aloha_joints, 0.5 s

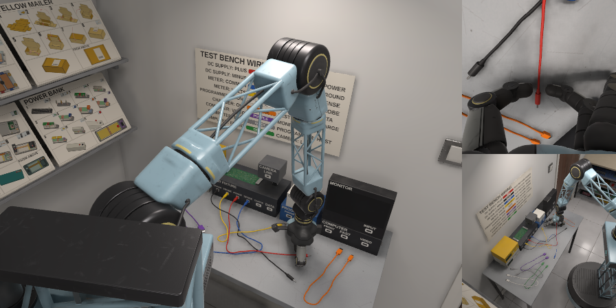R joints 36 61 -1 109 18 8 -60, 537 -353 3, 5 0 -100, 99 9 5, 22, tips 0 -23 156, 30 125 157, 0 22 160, -30 125 157. Torso joints 678. Base. Camera -402 -237 975, 85 12 -52, 15 -99 2
[0.637, 1.059, -0.017, 1.902, 0.311, 0.145, -1.043, 0.14, 0.000, -0.023, 0.156, 0.030, 0.125, 0.157, 0.000, 0.022, 0.160, -0.030, 0.125, 0.157, 0.678, 0.000, 0.000, 0.000]

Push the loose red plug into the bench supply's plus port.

[0.641, 1.060, -0.012, 1.899, 0.310, 0.144, -1.045, 0.09, 0.000, -0.019, 0.158, 0.030, 0.124, 0.156, 0.000, 0.017, 0.160, -0.030, 0.125, 0.157, 0.678, 0.000, 0.000, 0.000]
